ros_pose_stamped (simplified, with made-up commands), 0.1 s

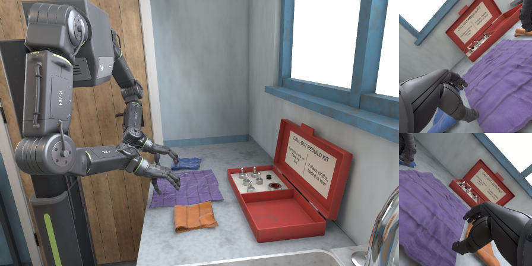R 293 -64 57, 26 2 -97, 96 6 26, 52, tips 13 8 105, 17 73 105, 3 74 105, -10 75 102, -23 76 91. L 291 138 57, 26 0 -96, -96 -1 -26, 54, tips 13 -7 105, 17 -73 106, 3 -74 105, -10 -74 102, -23 -76 92. Base. Camera 348 -926 514, 8 96 -28, 99 -9 -5
right_pose: {position: {x: 0.2926, y: -0.0639, z: 0.0574}, orientation: {x: 0.678, y: 0.724, z: 0.094, w: 0.088}}
right_gripper: {position: 0.0524}
right_thumb: {thumb_x: 0.0126, thumb_y: 0.0083, thumb_z: 0.1048}
right_index: {index_x: 0.0175, index_y: 0.0727, index_z: 0.1055}
right_middle: {middle_x: 0.0033, middle_y: 0.0738, middle_z: 0.1052}
right_ring: {ring_x: -0.0104, ring_y: 0.0746, ring_z: 0.1018}
right_little: {little_x: -0.0234, little_y: 0.0756, little_z: 0.0914}
left_pose: {position: {x: 0.2906, y: 0.1381, z: 0.0574}, orientation: {x: -0.704, y: 0.698, z: -0.094, w: 0.093}}
left_gripper: {position: 0.0539}
left_thumb: {thumb_x: 0.0128, thumb_y: -0.0070, thumb_z: 0.1046}
left_index: {index_x: 0.0175, index_y: -0.0729, index_z: 0.1057}
left_middle: {middle_x: 0.0033, middle_y: -0.0740, middle_z: 0.1053}
left_ring: {ring_x: -0.0105, ring_y: -0.0741, ring_z: 0.1017}
left_little: {little_x: -0.0235, little_y: -0.0756, little_z: 0.0915}
base: {forward: 0.0000, left: 0.0000, turn_left: 0.000}

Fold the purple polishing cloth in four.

right_pose: {position: {x: 0.2512, y: -0.0666, z: 0.0544}, orientation: {x: 0.686, y: 0.709, z: 0.115, w: 0.116}}
right_gripper: {position: 0.0554}
right_thumb: {thumb_x: 0.0127, thumb_y: 0.0046, thumb_z: 0.1047}
right_index: {index_x: 0.0175, index_y: 0.0728, index_z: 0.1053}
right_middle: {middle_x: 0.0033, middle_y: 0.0741, middle_z: 0.1055}
right_ring: {ring_x: -0.0104, ring_y: 0.0740, ring_z: 0.1018}
right_little: {little_x: -0.0231, little_y: 0.0764, little_z: 0.0906}
left_pose: {position: {x: 0.2502, y: 0.1355, z: 0.0544}, orientation: {x: -0.700, y: 0.694, z: -0.116, w: 0.120}}
left_gripper: {position: 0.0563}
left_thumb: {thumb_x: 0.0129, thumb_y: -0.0050, thumb_z: 0.1043}
left_index: {index_x: 0.0174, index_y: -0.0737, index_z: 0.1057}
left_middle: {middle_x: 0.0033, middle_y: -0.0744, middle_z: 0.1053}
left_ring: {ring_x: -0.0105, ring_y: -0.0739, ring_z: 0.1017}
left_little: {little_x: -0.0234, little_y: -0.0756, little_z: 0.0918}
base: {forward: 0.0000, left: -0.0001, turn_left: 0.000}
